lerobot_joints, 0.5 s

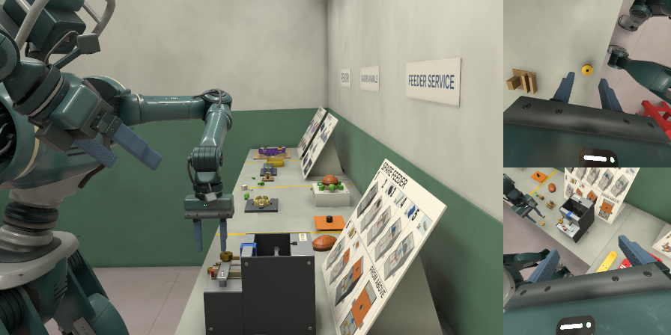R joints -12 68 54 127 -69 90 -21, 343 -336 1161, 51 54 -67, 78 -63 8, 110. L joints 90 38 -113 123 -103 71 0, 340 124 872, 0 0 -100, -100 -6 0, 46. Torso joints 415. Base. Camera 606 -964 1263, -15 97 -18, 99 14 -4
{"right_j1.pos": -11.8, "right_j2.pos": 67.6, "right_j3.pos": 53.8, "right_j4.pos": 126.7, "right_j5.pos": -69.3, "right_j6.pos": 89.7, "right_j7.pos": -21.0, "right_grip.pos": 100, "left_j1.pos": 90.1, "left_j2.pos": 38.0, "left_j3.pos": -112.9, "left_j4.pos": 122.8, "left_j5.pos": -102.6, "left_j6.pos": 70.8, "left_j7.pos": 0.5, "left_grip.pos": 41, "t1.pos": 414.8, "forward.pos": 0.0, "left.pos": 0.0, "turn_left.pos": 0.0}

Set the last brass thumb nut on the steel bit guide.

{"right_j1.pos": -11.8, "right_j2.pos": 67.6, "right_j3.pos": 53.8, "right_j4.pos": 126.7, "right_j5.pos": -69.3, "right_j6.pos": 89.7, "right_j7.pos": -21.0, "right_grip.pos": 100, "left_j1.pos": 85.3, "left_j2.pos": 36.3, "left_j3.pos": -115.2, "left_j4.pos": 119.6, "left_j5.pos": -108.0, "left_j6.pos": 67.9, "left_j7.pos": 1.2, "left_grip.pos": 41, "t1.pos": 414.8, "forward.pos": -0.1, "left.pos": 0.1, "turn_left.pos": 0.0}
